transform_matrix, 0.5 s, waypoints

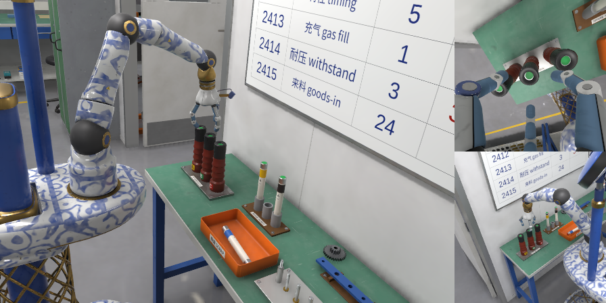R 534 160 263, 12 2 -99, -81 -58 -11, 80, tips 0 -50 147, 42 23 147, -41 24 147. Base. Camera -131 -1100 835, 46 77 -43, 87 -48 8
matrix: 0.578 -0.807 0.123 0.534 -0.814 -0.580 0.016 0.160 0.058 -0.109 -0.992 0.263; gripper: 0.080; thumb: 0.000 -0.050 0.147; index: 0.042 0.023 0.147; middle: -0.041 0.024 0.147
base: 0.000 0.000 0.000

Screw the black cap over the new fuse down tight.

matrix: 0.679 -0.614 0.403 0.515 -0.699 -0.709 0.097 0.155 0.226 -0.348 -0.910 0.296; gripper: 0.110; thumb: 0.000 -0.062 0.147; index: 0.055 0.031 0.147; middle: -0.055 0.031 0.147
